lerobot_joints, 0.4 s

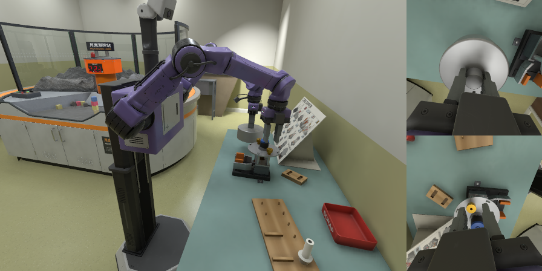R joints 139 -5 29 70 9 -85 130, 561 -44 200, -1 -1 -100, -96 -27 1, 31. L joints 150 31 27 107 -24 -74 56, 483 223 157, 0 0 -100, 0 -100 0, 31. Torso joints 725. Base. Camera 466 -782 507, -22 89 -40, 97 24 2
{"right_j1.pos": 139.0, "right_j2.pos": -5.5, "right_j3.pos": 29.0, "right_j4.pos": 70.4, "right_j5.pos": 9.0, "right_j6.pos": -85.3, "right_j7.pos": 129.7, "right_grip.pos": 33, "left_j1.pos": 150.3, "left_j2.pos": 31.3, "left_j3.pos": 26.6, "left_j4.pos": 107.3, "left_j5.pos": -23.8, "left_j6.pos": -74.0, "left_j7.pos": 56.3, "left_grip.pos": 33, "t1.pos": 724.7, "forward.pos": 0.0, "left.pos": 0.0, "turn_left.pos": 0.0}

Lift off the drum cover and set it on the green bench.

{"right_j1.pos": 137.5, "right_j2.pos": -8.7, "right_j3.pos": 28.3, "right_j4.pos": 66.7, "right_j5.pos": 11.6, "right_j6.pos": -85.8, "right_j7.pos": 135.6, "right_grip.pos": 33, "left_j1.pos": 149.7, "left_j2.pos": 36.0, "left_j3.pos": 20.1, "left_j4.pos": 112.1, "left_j5.pos": -32.2, "left_j6.pos": -67.0, "left_j7.pos": 53.0, "left_grip.pos": 0, "t1.pos": 724.9, "forward.pos": 0.0, "left.pos": 0.0, "turn_left.pos": 0.0}
